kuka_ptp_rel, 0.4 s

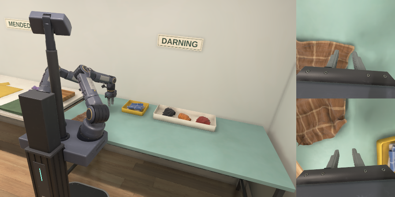R joints -55 75 -72 81 -127 -69 84, 531 -55 142, 0 0 -100, 99 -17 0, 36. L joints 17 61 31 77 -56 61 117, 573 186 63, 1 0 -100, 99 -12 1, 38. Torso joints 557. Base. Camera -830 -722 861, 89 22 -40, 27 -96 8

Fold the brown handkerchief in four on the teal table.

L: PTP_REL {A1 -0.02, A2 4.27, A3 -2.27, A4 -0.86, A5 -2.34, A6 -3.59, A7 -3.12}
